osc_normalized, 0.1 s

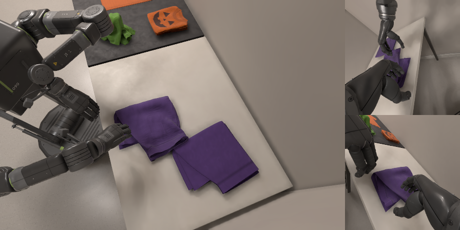R 603 -77 919, -4 14 -99, 28 95 12, 59, tips 15 10 125, 21 84 125, 4 84 126, -13 84 122, -27 86 110. L 438 -36 924, 2 5 -100, -99 16 -1, 53, tips 15 -13 124, 21 -81 125, 4 -81 126, -13 -81 122, -27 -83 109. Base. Camera 894 -234 1682, -14 40 -91, 93 37 2

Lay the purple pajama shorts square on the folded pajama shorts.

[0.000, 0.000, 0.000, 0.000, 0.000, 0.000, -0.24, 0.000, 0.000, 0.000, 0.000, 0.000, 0.000, 0.000, 0.000, 0.000, 0.000, 0.000, 0.000, 0.000, 0.000, 0.000, -0.003, 0.116, 0.006, -0.010, -0.013, -0.039, -0.11, 0.000, 0.000, 0.000, 0.000, 0.000, 0.000, 0.000, 0.000, 0.000, 0.000, 0.000, 0.000, 0.000, 0.000, 0.000, 0.000, 0.000, 0.000]
